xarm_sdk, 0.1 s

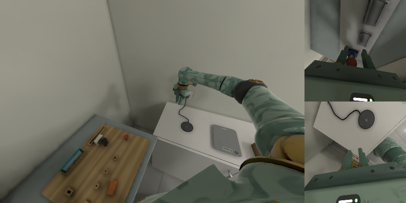R 509 -422 1050, 1 0 -100, -100 -9 -1, 20. L 170 621 923, -16 22 -96, -42 -90 -14, 40. Base. Camera 103 -35 1527, 68 -31 -67, -41 -91 0
right.set_servo_cartesian([509.1, -421.8, 1049.8, -179.6, 0.2, -85.0])
right.set_gripper_position(155)
left.set_servo_cartesian([170.0, 620.9, 922.7, -171.7, 13.8, -22.9])
left.set_gripper_position(312)
base.move(0.0, 0.0, 0.0)

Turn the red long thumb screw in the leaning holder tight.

right.set_servo_cartesian([509.3, -421.6, 1049.8, -179.7, 0.2, -85.0])
left.set_servo_cartesian([172.4, 626.1, 922.7, -171.8, 13.8, -22.8])
left.set_gripper_position(309)
